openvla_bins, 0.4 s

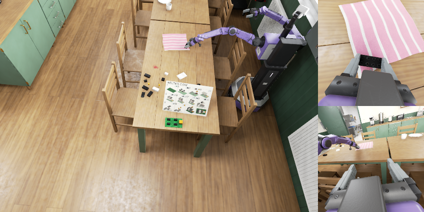R 1040 -1106 2474, -98 18 4, -13 -83 53, 94. L 330 -721 2448, -63 18 76, 40 -76 51, 62. Base. Camera 2431, 4 -55 -84

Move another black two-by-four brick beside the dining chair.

128 128 128 128 128 128 255 178 103 95 112 159 112 142 128 128 128
